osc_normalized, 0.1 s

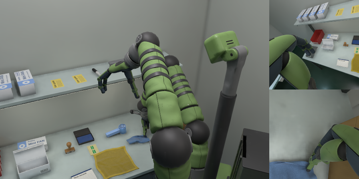R 417 -569 24, -14 35 -93, 1 -94 -35, 0, tips 16 27 147, 16 42 144, 7 37 69. L 361 -13 708, 0 0 -100, -100 0 0, 118, tips 15 27 141, 23 -110 144, 6 -110 144. Camera 14 813 1283, 28 -80 -53, -94 -34 1

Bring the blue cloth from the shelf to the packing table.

[0.000, 0.000, 0.000, 0.000, 0.000, 0.000, 1.00, 0.000, 0.000, 0.000, 0.000, 0.000, 0.000, 0.000, 0.000, 0.000, 0.000, 0.000, 0.000, 0.000, 0.000, 0.000, -1.00, 0.000, 0.000, 0.000, 0.000, 0.000, 0.000, 0.000, 0.000, 0.000]
